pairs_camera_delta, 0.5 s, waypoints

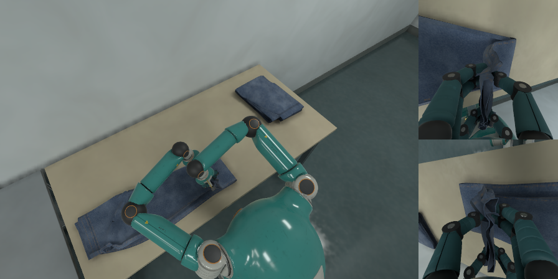R 11 198 1157, 28 35 90, -77 64 -1, 1, tips 0 -11 145, 12 7 145, -12 6 146. L -51 121 1207, 30 33 90, 76 -65 -1, 1, tips 0 8 146, 12 -10 146, -12 -10 146. Base. Camera 1195, 3 -56 -83

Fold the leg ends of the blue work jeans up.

R: position x=-37 y=+42 z=+17 rotation rx=+4.0 ry=+4.9 rz=-3.1 grip=-1 thumb thumb_x=+0 thumb_y=+31 thumb_z=-19 index index_x=+0 index_y=-21 index_z=-11 middle middle_x=+0 middle_y=-24 middle_z=-13 | L: position x=-38 y=+41 z=+17 rotation rx=+4.2 ry=+4.6 rz=-3.4 grip=-1 thumb thumb_x=+0 thumb_y=-31 thumb_z=-21 index index_x=+0 index_y=+23 index_z=-12 middle middle_x=+0 middle_y=+23 middle_z=-11 | base forward=+0 left=+0 turn_left=+0.0
